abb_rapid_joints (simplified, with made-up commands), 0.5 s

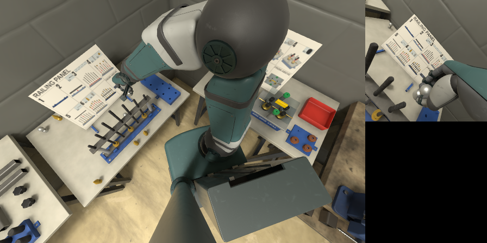R joints -39 8 128 5 -5, 423 306 269, 6 -2 -100, 74 67 3, 14, tips 15 30 124, 23 59 125, 6 59 125. Torso joints 648. Base. Camera -6 157 814, 35 -10 -93, -28 -96 0
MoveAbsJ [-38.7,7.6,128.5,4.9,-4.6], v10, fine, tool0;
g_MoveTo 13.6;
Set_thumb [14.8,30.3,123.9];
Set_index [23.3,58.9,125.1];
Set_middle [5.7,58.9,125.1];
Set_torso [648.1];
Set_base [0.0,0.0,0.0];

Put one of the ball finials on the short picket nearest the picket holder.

MoveAbsJ [-39.1,0.2,133.9,5.0,-3.4], v80, fine, tool0;
g_MoveTo 0.0;
Set_thumb [15.2,38.0,122.0];
Set_index [22.7,54.1,123.5];
Set_middle [5.6,54.6,123.3];
